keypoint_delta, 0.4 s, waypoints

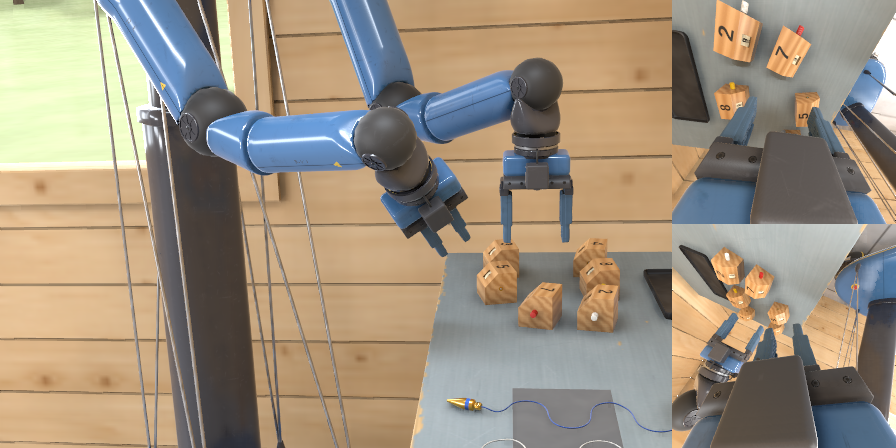R 131 397 1314, 38 74 55, -85 51 -10, 26. L 275 439 1450, 0 100 1, -99 0 15, 74. Camera 557, -2 27 96, 100 6 0

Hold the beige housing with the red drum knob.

R496525492534444513541453536 L495520444508500524492501471
